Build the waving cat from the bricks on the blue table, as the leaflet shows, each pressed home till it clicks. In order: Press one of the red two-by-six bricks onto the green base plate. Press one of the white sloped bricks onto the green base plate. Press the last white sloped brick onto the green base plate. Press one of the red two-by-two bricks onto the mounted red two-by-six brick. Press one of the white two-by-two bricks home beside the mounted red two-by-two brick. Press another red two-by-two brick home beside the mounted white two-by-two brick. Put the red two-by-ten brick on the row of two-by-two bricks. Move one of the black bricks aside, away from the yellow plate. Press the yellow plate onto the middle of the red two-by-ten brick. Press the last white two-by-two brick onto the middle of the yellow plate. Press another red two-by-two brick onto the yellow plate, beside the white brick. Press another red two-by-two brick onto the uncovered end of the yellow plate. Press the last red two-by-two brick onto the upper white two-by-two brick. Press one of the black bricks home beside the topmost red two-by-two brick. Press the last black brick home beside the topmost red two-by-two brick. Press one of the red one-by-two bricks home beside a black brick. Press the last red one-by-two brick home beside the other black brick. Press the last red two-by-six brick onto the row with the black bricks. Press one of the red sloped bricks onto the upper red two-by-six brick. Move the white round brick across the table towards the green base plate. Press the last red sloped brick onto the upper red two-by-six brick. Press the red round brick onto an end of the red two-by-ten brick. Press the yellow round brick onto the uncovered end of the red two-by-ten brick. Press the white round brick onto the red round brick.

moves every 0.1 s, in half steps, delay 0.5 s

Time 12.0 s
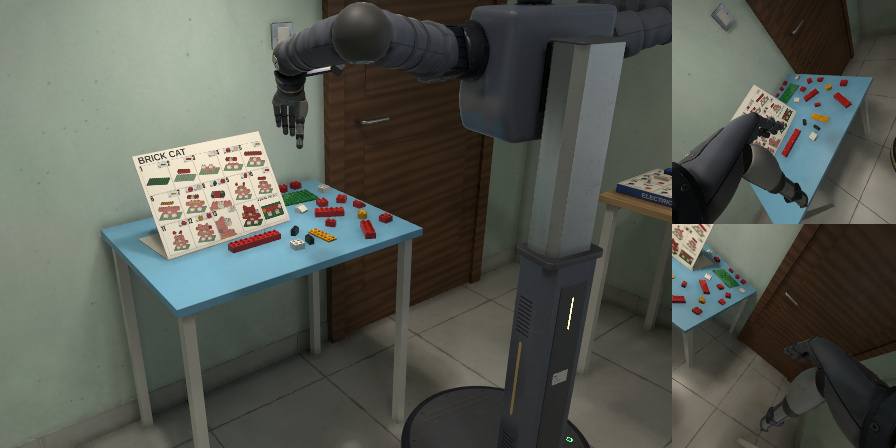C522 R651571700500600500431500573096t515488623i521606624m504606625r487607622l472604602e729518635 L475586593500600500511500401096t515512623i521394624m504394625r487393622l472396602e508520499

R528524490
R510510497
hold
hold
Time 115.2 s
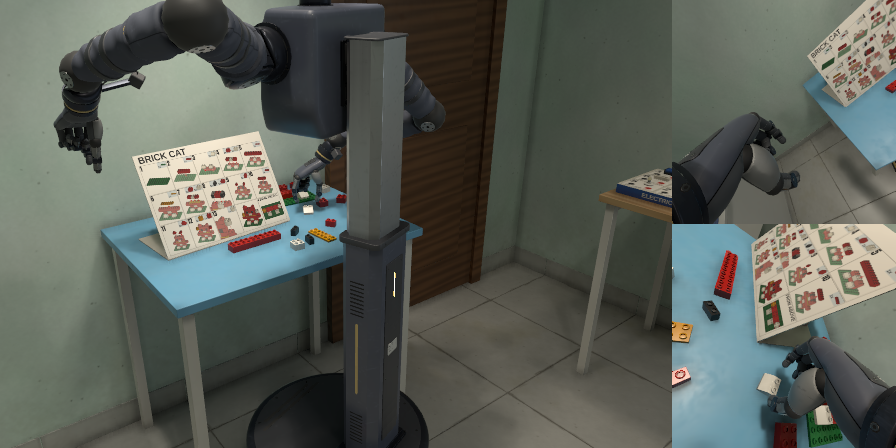C522 R472666706500600500401500483032t515514624i515579626m506544574r490540566l479539559e564593683 L373585543500600500558500419031t515485624i515422625m506457574r490460566l479460559e447512480

R502528499t500504500i500494500
R498522501t500504500i500494500
R500514500t500504500i500493500
Rt500504500i500493500
Rt499505500i500493500
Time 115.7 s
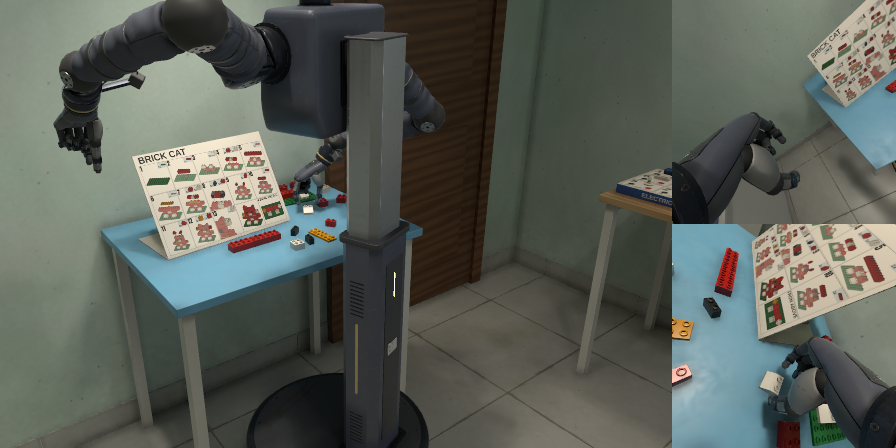C522 R473669706500600500401500484026t515518625i515575626m506544574r490540566l479539559e563594682 L373585543500600500558500419031t515485624i515422625m506457574r490460566l479460559e447512480

R500500500t499501499i500497499
R500496500t500506499i501493498m500500499r500500499
R500476500t501510498i502489497m500500497r500500497l501500497
R497454505500498500500t502513497i502488497
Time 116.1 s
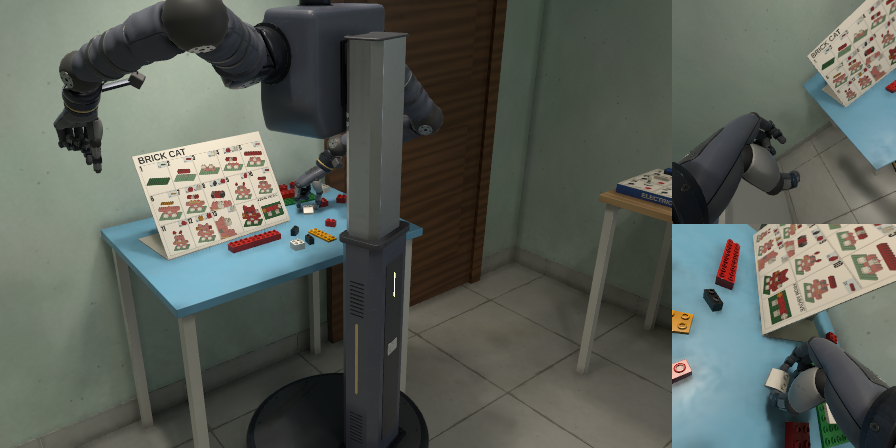C522 R472673706500600500401500484019t516522625i515569626m506544574r490540566l479539559e562596682 L373585543500600500558500419031t515485624i515422625m506457574r490460566l479460559e447512480

R480450524500486500500m500500497r500500497
R460456549500474500500t501514497i501488497m500500497r500500497l501500497
R448470565500470500500t501513497m500500497
R443484570499468498500m500500497r500500497
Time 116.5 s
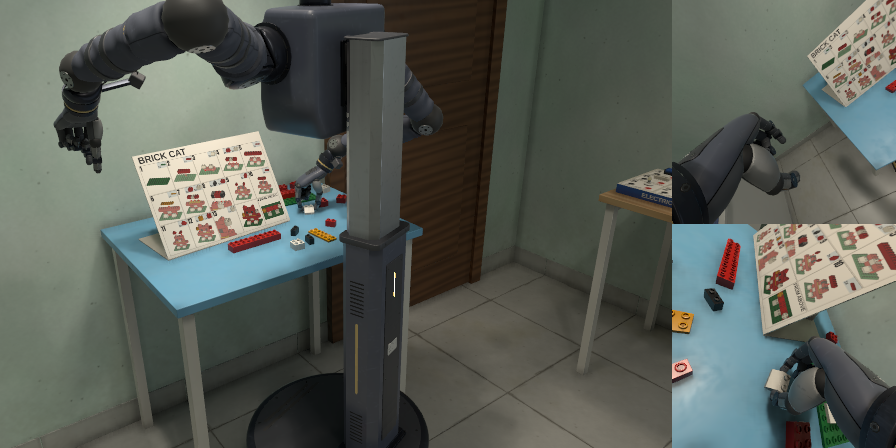C522 R473673705500600500401500484017t515523624i515566626m506544574r490540566l479539559e562596682 L373585543500600500558500419031t515485624i515422625m506457574r490460566l479460559e447512480

R441492571500468500500m500500497r500501497l500500498
R446494565500472500500
R461508546500480500500m500500497r500501498l500501498
R477518527500488500500
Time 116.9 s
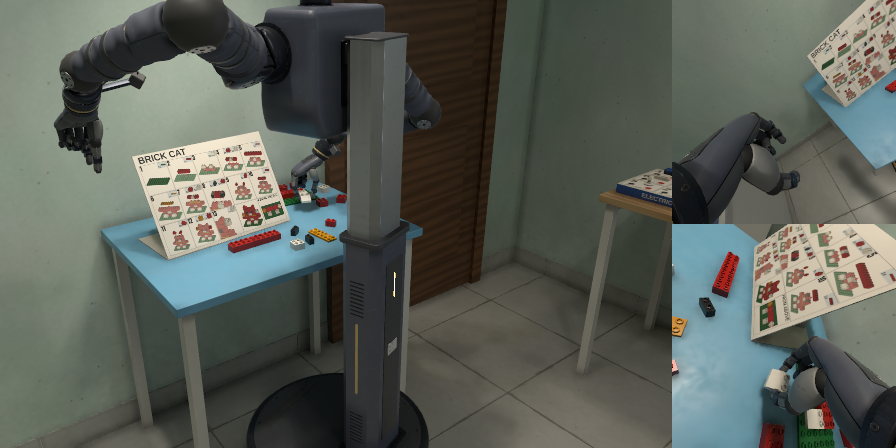C522 R468663711500600500403500474016t516524624i516565626m506544570r490540562l479539556e560592690 L373585543500600500558500419031t515485624i515422625m506457574r490460566l479460559e447512480

R491516511500494500500i502487496m500500497r500501498
hold
Rm500501498r500501499l500501499
R500500500
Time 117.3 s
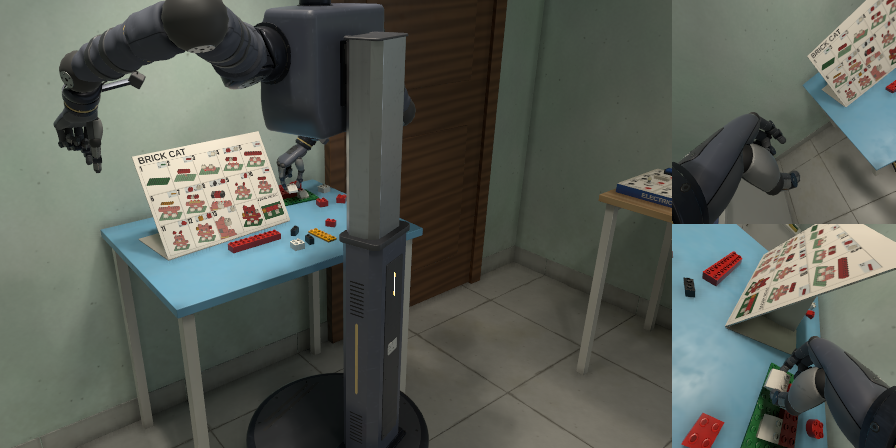C522 R456661726500600500412500453016t516524624i515566626m506544567r490540559l479539553e542594703 L373585544500600500558500419031t515485624i515422625m506457574r490460566l479460559e447512480

hold
R500502500t501515497i502485496r499502499l500501500
R498510499t502523494i504478493m500500501r499501500
R498518499t502524493i504477492
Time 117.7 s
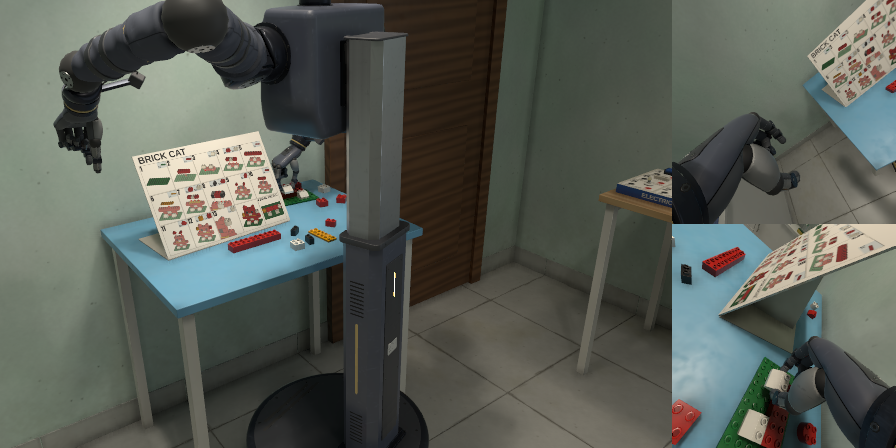C522 R453664730500600500415500448016t516524624i515565626m506544564r490541557l479540552e536596705 L373585543500600500558500419031t515485624i515422625m506457574r490460566l479460559e447512480

R498522501t502524493i504476491
R499524502r500501499
R497520503
R497514503
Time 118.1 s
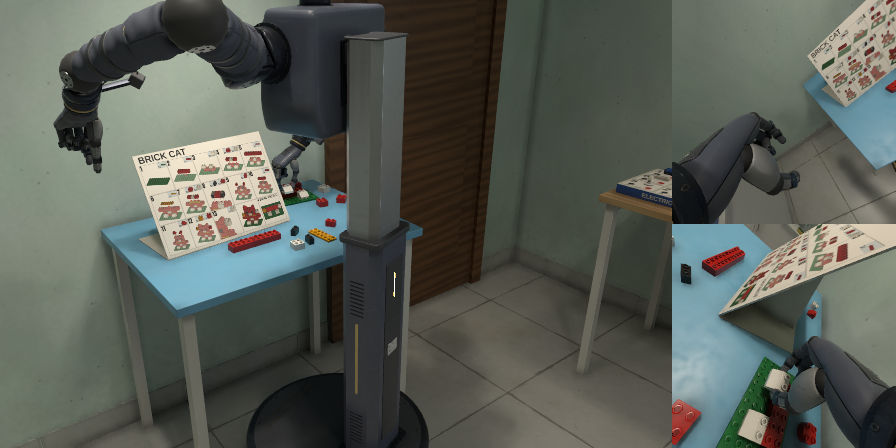C522 R453664730500600500415500448016t516524624i515565626m506545563r490542556l478541551e536596705 L373585543500600500558500419031t515485624i515422625m506457574r490460566l479460559e447512480

R499510502
R500508500
hold
hold
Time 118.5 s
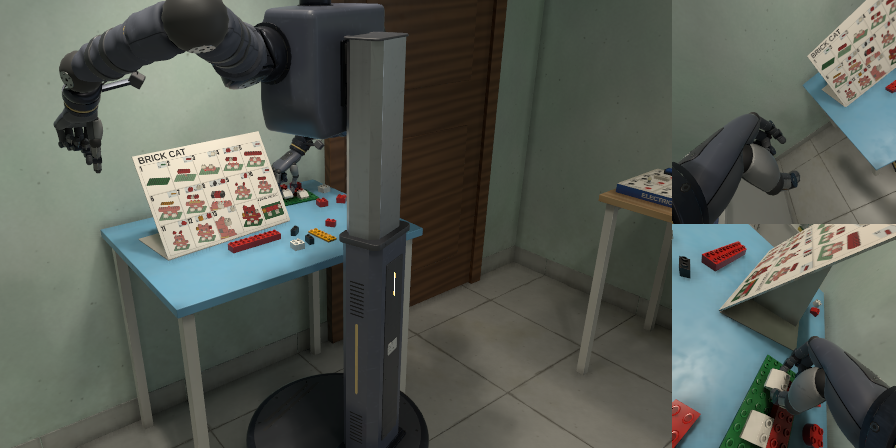C522 R453669730500600500415500448016t516525624i515565626m506545563r490543556l478542551e533597704 L373585543500600500558500419031t515485624i515422625m506457574r490460566l479460559e447512480

hold
hold
R500508500
R500516500
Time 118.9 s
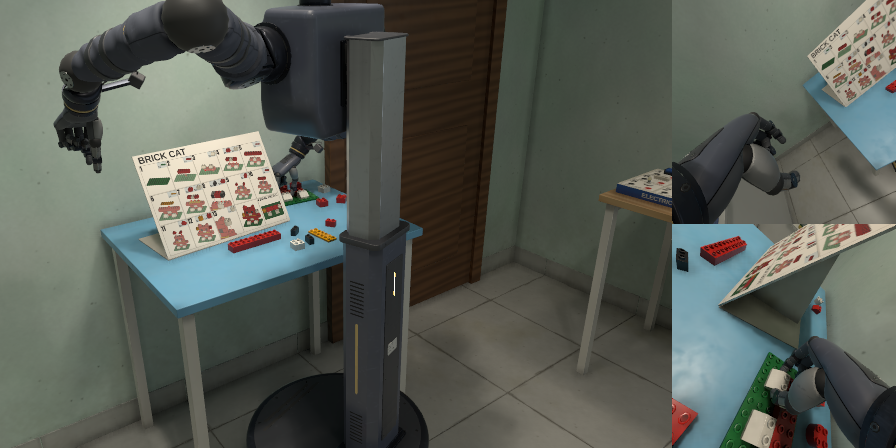C522 R452671730500600500415500448016t516524624i515565626m506545563r490543556l478542551e532598703 L373585543500600500558500419031t515485624i515422625m506457574r490460566l479460559e447512480

R502520499
R502524499
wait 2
R502516501
R502510501
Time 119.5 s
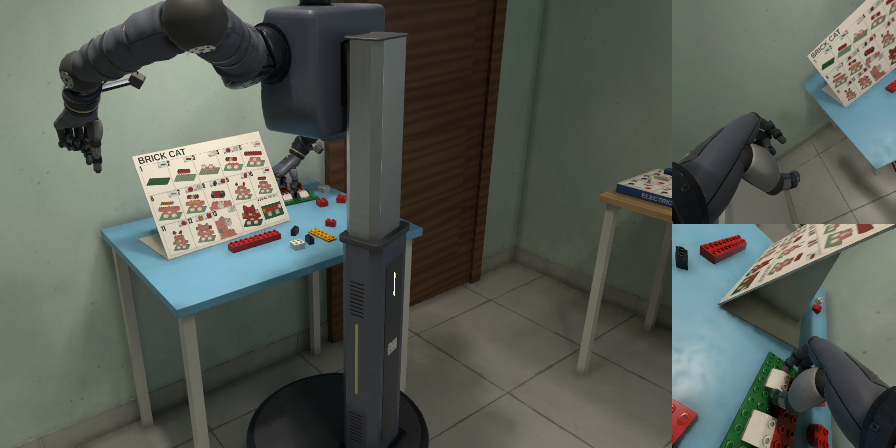C522 R452672730500600500415500448016t516524624i515565625m506545563r490543556l478542551e531599703 L373585543500600500558500419031t515485624i515422625m506457574r490460566l479460559e447512480

hold
R502510501
hold
hold
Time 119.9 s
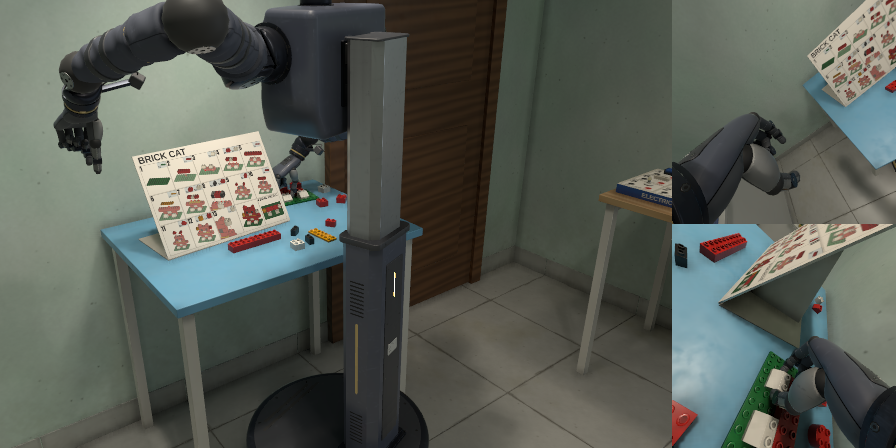C522 R452672730500600501415500448016t516524624i515564625m506545563r490543556l478542551e531599703 L373586543500600500558500419031t515485624i515422625m506457574r490460566l479460559e447512480

R502506499t501513498i502488497
R502502499t499500500i500499500
R502502501t500499500i500501500
R502502501t500498500i500503500
R500500500t500497500i500503500
R500494500t500492500i500509500m500499503r500499502l500499501
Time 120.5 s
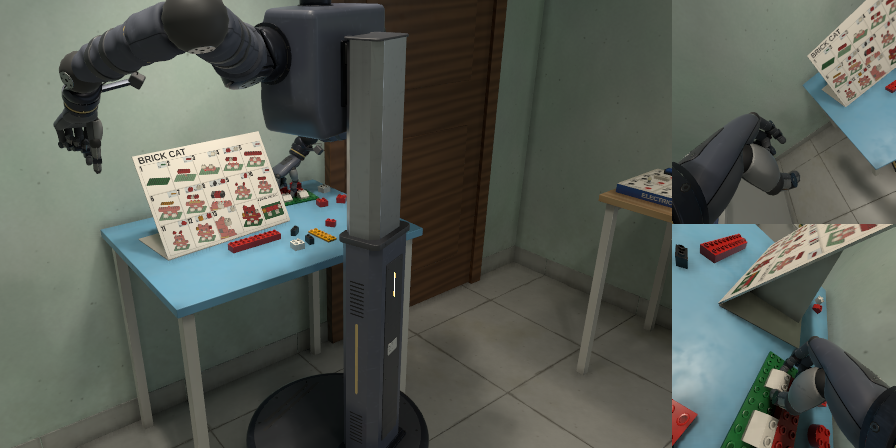C522 R452672730500600500415500448016t516524624i515564625m506545563r490543556l478542551e531599703 L373586543500600500558500419031t515485624i515422625m506457574r490460566l479460559e447512480

R502474499i500511500m500499505r500496503l500500503
R506458498t500495500m500500506r500499505l500499504
R504468499m500500506r500499503l501497504
Rm500500505r500501505l501498505
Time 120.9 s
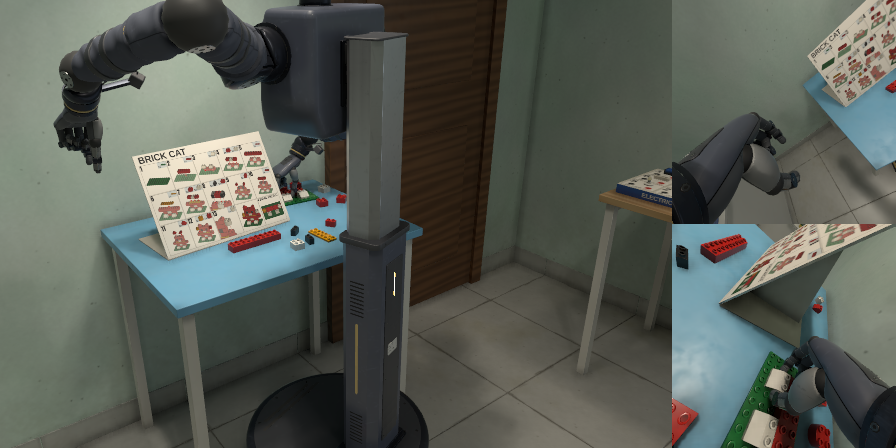C522 R452672730500600500415500448019t515522625i515567626m506545563r490543556l478542551e531599703 L373585543500600500558500419031t515485624i515422625m506457574r490460566l479460559e447513480

Rm500499504r500499505
Rt500501500r500499505
Rr500500501
Rt500498501i500504501m500500505
